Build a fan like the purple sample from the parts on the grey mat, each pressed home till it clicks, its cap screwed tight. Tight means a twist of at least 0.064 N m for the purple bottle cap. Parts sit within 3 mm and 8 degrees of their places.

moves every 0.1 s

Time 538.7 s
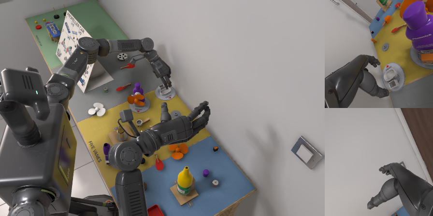C550 R515646376528524593594476477096t515488623i521606624m504606625r487607622l472604602e484689273 L501770523521597514444500583082t515502624i524405625m507405625r490459566l479461560e416700502

hold
L499499500501501500500
L499498499
hold
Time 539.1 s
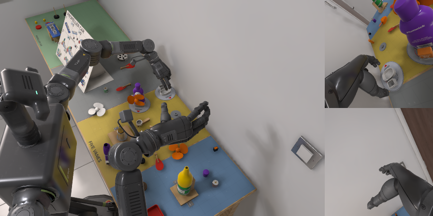C550 R514646376528523593594476477096t515488623i521606624m504606625r487607622l472604602e484689273 L501772523522597514447500585082t515502624i524405625m507405625r490459566l479461560e418701501

hold
hold
hold
L500504499
L501511500
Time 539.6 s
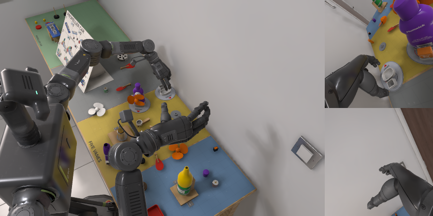C550 R515646376528523593594476477096t515488623i521606624m504606625r487607622l472604602e484689273 L501773523522597514447500585082t515502624i524405625m507405625r490459566l479461560e418701501

L502520500
L503523500500499500500
L502524500
L502520500
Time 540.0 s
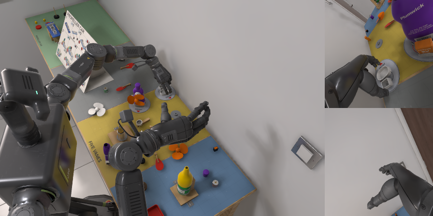C550 R515646376528524593594476477096t515488623i521606624m504606625r487607622l472604602e484689273 L502782524522597514446500584082t515502624i524405625m507405625r490459566l479461560e423706499

L501514500500500500500
L501509500
hold
hold
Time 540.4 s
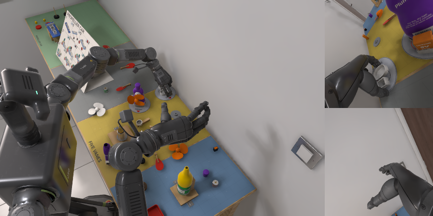C550 R515646376528523593594476477096t515488623i521606624m504606625r487607622l472604602e484689273 L503786524522597514446500584082t515502624i524405625m507405625r490459566l479461560e426709498

hold
L499499499t500494500i500506500m500505500
hold
Lt500494500i500506500m500505500
Lt500495500i500506500m500505500
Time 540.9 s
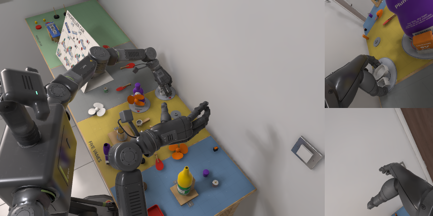C550 R515646375528523593594476477096t515488623i521606624m504606625r487607622l472604602e484689273 L503786524522597513446500584072t515496624i524410625m507410625r490459566l479461560e426709498

Lt500495500i500507500m500505500
Lt500499500i500506500m500505500
Li500506500m500505500
Li500506500m500501500
Lt500493500i500502500m500501499
Lt501485500i500505500m500504499r500500498l500499498
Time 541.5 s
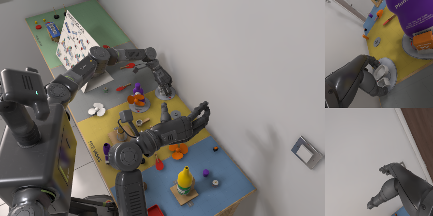C550 R515646375528523593594476477096t515488623i521606624m504606625r487607622l472604602e484689273 L503786524522597513446500584065t515496624i524416625m507415625r490459566l479461560e426709498

Lt501478499i499508500m500508499r500500497l501500497
Lt501479499i499510500m500509499l501500497
L500497499t501479499i499511500m499510499r500500497l501500497
L500495498r500500497
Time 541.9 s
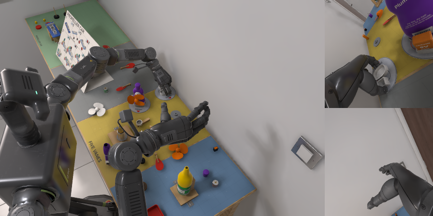C550 R514646376528523593594476477096t515488623i521606624m504606625r487607622l472604602e484689273 L502785524522597513446500584062t515493624i524416625m506416625r490459562l479461556e426709498

L500488499l500500498
L499478499m500510498r500500497l500500498
L499471499
L499472499r500499497l500499498
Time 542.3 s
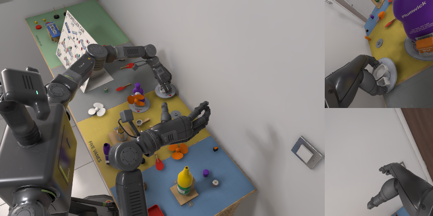C550 R515646376528523593594476477096t515488623i521606624m504606625r487607622l472604602e484689273 L503779524522597514446500584062t515493625i524416625m506416625r490460559l479461553e423706499

L499479499
hold
Lr500499499l500499499
hold
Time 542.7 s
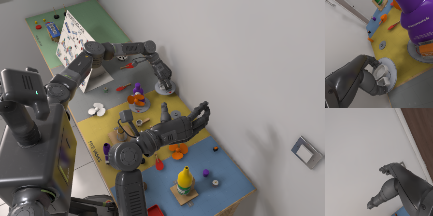C550 R515646376528524593594476477096t515488623i521606624m504606625r487607622l472604602e484689273 L503774524522597514446500584062t515493625i524416625m506416625r490458557l478459551e421704500

hold
Lr499499499l500499499
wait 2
L501496488500502502500
L503494475500505504500
L504491459501509506500
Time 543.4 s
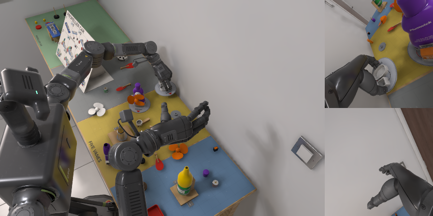C550 R515646376528524593594476477096t515488623i521606624m504606625r487607622l472604602e484689273 L503774520520597513449499586062t515493625i524416625m506416625r490457556l478458551e421703500

L504490448501512508500e502490501
L503488440501513509500e502489500
L501488439501513508500e505491500
L498489439501513507500
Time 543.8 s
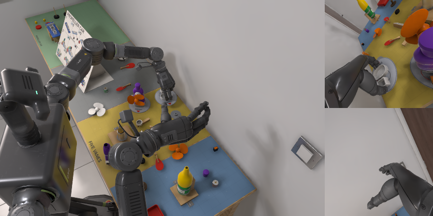C550 R515646375528523593594476477096t515488623i521606624m504606625r487607622l472604602e484689273 L504771503512598512461493592062t515493625i524416625m506416625r490457556l478458551e421699501

L495490440501513506500
L492491440501513505500
L489492440501514505500
L485495442501514504500
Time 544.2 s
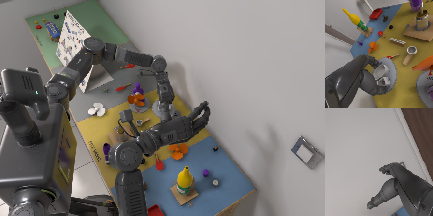C550 R515646376528524593594476477096t515488623i521606624m504606625r487607622l472604602e484689273 L501768477506599513481489597062t515493625i524416625m506416625r490457556l478458551e423698500

L482496443501514503500
L477499443500514501500e501497500
L475500444500513501500
L473501445499513500500
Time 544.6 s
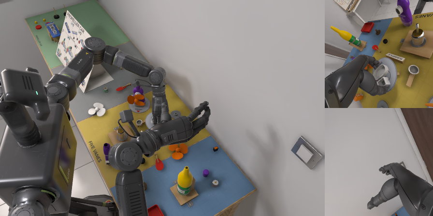C550 R515646376528523593594476477096t515488623i521606624m504606625r487607622l472604602e484689274 L493767456506599513499487599062t515493625i524416625m506416625r490457556l478458551e424698500

L472501445498513500500t500479498
L471502446497513499500
L470502446497513498500
L470504447496512497500
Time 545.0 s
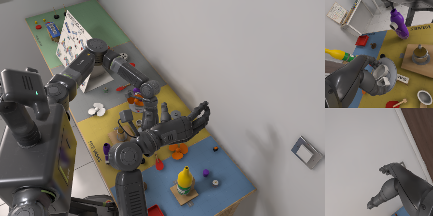C550 R515646376528523593594476477096t515488623i521606624m504606625r487607622l472604602e484689274 L483768436509599509516489598062t514493624i524416625m506416625r490457556l478458551e426699499

L469507448496512497500e511505496
L469511449495512497500e514508494
L469514451494512496500e514509494
L468518452492511495500
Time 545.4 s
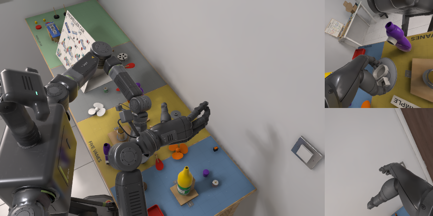C550 R515646375528523593594476477096t515488623i521606624m504606625r487607622l472604602e484689274 L471772417515599502531494595062t514493624i524416625m506416625r490457556l478458551e431702497

L468521455492510494500
L473520464493508495500
L481515474495506495500
L489508486497503497500
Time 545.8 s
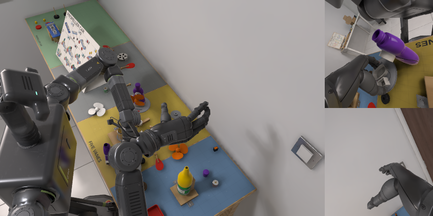C550 R515646375528523593594476477096t515488623i521606624m504606625r487607622l472604602e484689274 L462779403520598492540499591062t514493624i524416625m506416625r490457556l478458551e435709494

L495503494
hold
hold
hold
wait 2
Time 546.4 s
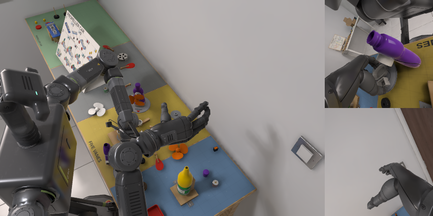C550 R515646375528523593594476477096t515488623i521606624m504606625r487607622l472604602e484689274 L460781401522597489542500591062t514493624i524416625m506416625r490457556l478458551e435710494

hold
hold
L500500500
L500501500t502480498m500509499
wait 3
L499501500
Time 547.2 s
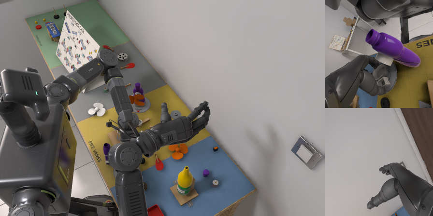C550 R515646375528523593594476477096t515488623i521606624m504606625r487607622l472604602e484689274 L460781401522597489542500591062t515493624i524416625m506416625r490457556l478458551e435710494

L499503500
L499507500500499500500
L499509499
L499508499
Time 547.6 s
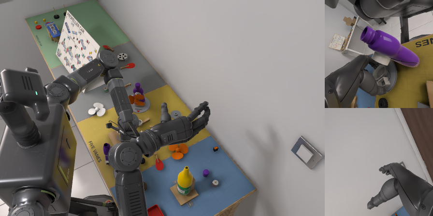C550 R515646375528523593594476477096t515488623i521606624m504606625r487607622l472604602e484689274 L460784401522597490541501591062t515493624i524416625m506416625r490457556l478458551e435711494

L499506499
hold
hold
L500500500
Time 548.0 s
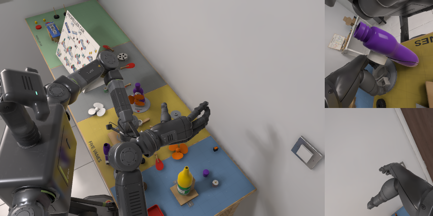C550 R515646375528523593594476477096t515488623i521606624m504606625r487607622l472604602e484689274 L460785401522597489541501591062t515493624i524416625m506416625r490457556l478458551e435712493

hold
L500500500500500500500
hold
hold
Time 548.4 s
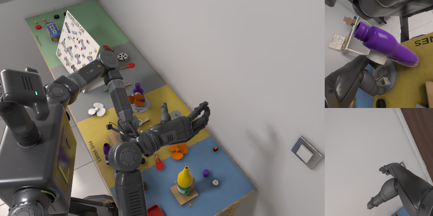C550 R514646375528523593594476477096t515488623i521606624m504606625r487607622l472604602e484689274 L460785401522597489541501591062t515493624i524416625m506416625r490457556l478458551e435712493

L500499500t501490500i500506500m500505500
Lt500501500i500501500m500501500
L500498500i500499500m500499500
Lt500501500i500498500m500498500
L499497499t500501500i500497500m500497500
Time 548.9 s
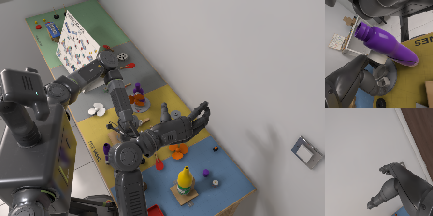C550 R515646375528523593594476477096t515488623i521606624m504606625r487607622l472604602e484689274 L460785401522597489541501591067t515496624i524414626m506414626r490457556l478458551e435712494

L499496499t500502500i500497500m500497500
L499492499t500507500i500492500m500492500r500500503l500501503
L500487500t500506500m500492500r500501504
L500479499i500495500r500502507l501502506
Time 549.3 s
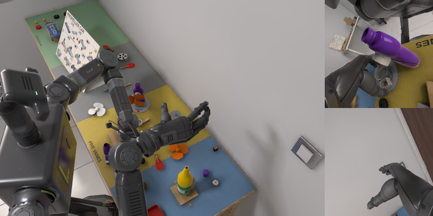C550 R515646375528523593594476477096t515488623i521606624m504606625r487607622l472604602e484689274 L460782401522597489541501591081t515502624i524406626m506406626r490458559l478459553e434711494

L500473500l501501503
L499475499r500499503l500500503
L499481500t500499500r500500502l500500502
L499489499r500500502
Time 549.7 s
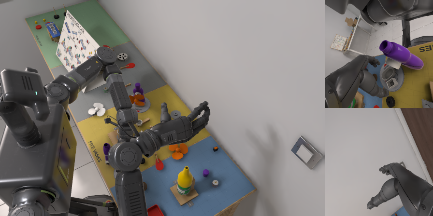C550 R514646375528523593594476477096t515488623i521606624m504606625r487607622l472604602e484689274 L460774401522597489541501591082t515502624i524405626m506404626r490459564l478460558e433707495

hold
Lr500501501l501500501
Lr500501501
hold
Ll500501501
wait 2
Lt500501500i499499500m500501500
Lt500503500i497496500m499514498
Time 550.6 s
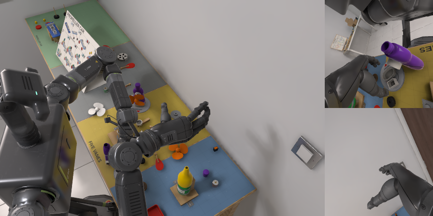C550 R515646375528523593594476477096t515488623i521606624m504606625r487607622l472604602e484689274 L460773401522597489541501591082t515502624i523404626m506405626r490460566l478461560e433707495

Lt501506500i495493499m498540481
Lt500508499i493492498m499546463
Lt500507499m501531457
Li497497499m501513473
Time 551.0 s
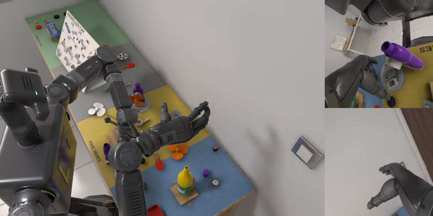C550 R515646375528523593594476477096t515488623i521606624m504606625r487607622l472604602e484689274 L460773401522597489541501591071t515511623i516395624m505455584r490460566l478461560e433707495

hold
Lm501501494
hold
hold
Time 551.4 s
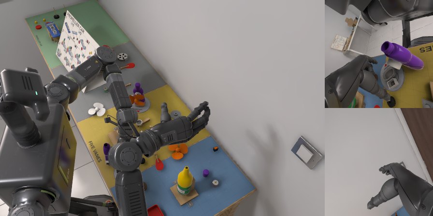C550 R515646375528523593594476477096t515488623i521606624m504606625r487607622l472604602e484689274 L460773401522597489541501591071t515512623i516395624m506456575r490460566l478461560e433707495

Lm500500499
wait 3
L507498505500498499500t500497501i499503501
L515498511500495498500t500498501i499509502
L527498518501491496500t500493501i500510501e492491505
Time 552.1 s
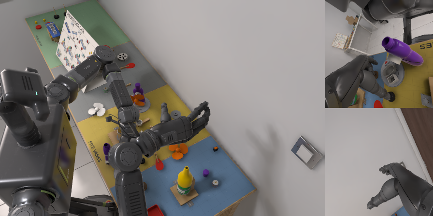C550 R515646375528523593594476477096t515488623i521606624m504606625r487607622l472604602e484689274 L464773403524597490538500593066t515509624i515401625m506456575r490460566l478461560e432706496

L533498523502488495500t500493501i500509501
L538498526502486493500t500490500i500505500
L537498526502484492500t500489500i500507500
L537498526502482491500t500489500i500511500
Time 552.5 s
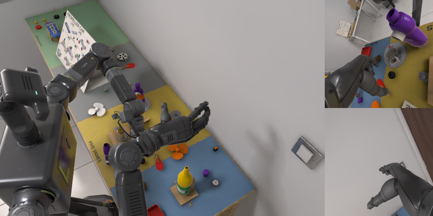C550 R515646375528523593594476477096t515488623i521606624m504606625r487607622l472604602e484689274 L478772413533594498519495598048t515496625i515411625m506456575r490460566l478461560e428704498

L538498527502480491500t500489500i500512500
L541498528502477489500t500489500i500511500
L544498529503475488500t500490500i500505500
L546498530503473487500t500498500i500504500
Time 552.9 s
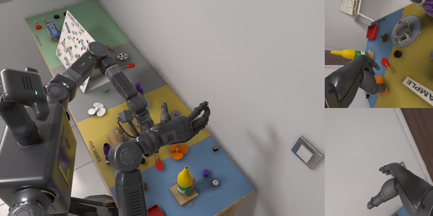C550 R514646375528523593594476477096t515488623i521606624m504606625r487607622l472604602e484689274 L495772425544589513488492599029t515484625i515423626m506456575r490460566l478461560e425703499

L547498530503473487500t500498500
L547498530503473487500t500500499i500503500
L547498530503474487500t501493499i501509499m500500498r500500499l501500499
L547498530503475488500t500499500i500501500m500500499r500499500l501500500e513516492
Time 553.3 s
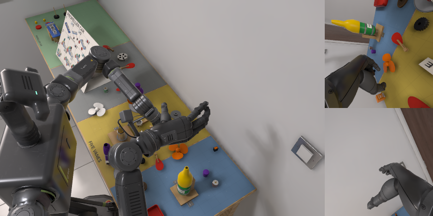C550 R515646375528523593594476477096t515488623i521606624m504606625r487607622l472604602e484689274 L513771437550580532454494589023t515481624i516429625m506456574r490460566l479461559e427708498

L548498530503477488500i500497500e517515490
L548497531503479489500m500500501r500500501
L546498530503481491500
L539497525502486493500
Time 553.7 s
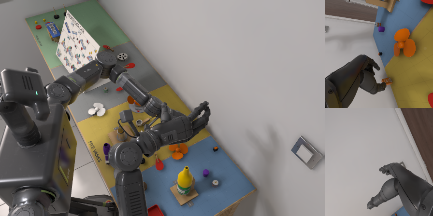C550 R515646375528523593594476477096t515488623i521606624m504606625r487607622l472604602e484689274 L531771450549573548431498573027t515482624i515424625m506456574r490460566l479461560e433713494

L528498518501491495500
L515498510501495497500
L505499503
hold
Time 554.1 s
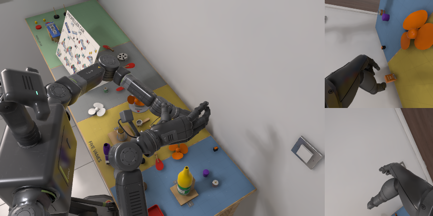C550 R515646376528523593594476477096t515488623i521606624m504606625r487607622l472604602e484689274 L537770454548571552427500568027t515482624i515424625m506456574r490460566l479461560e436716491

L499499499
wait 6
L499498499
hold
hold
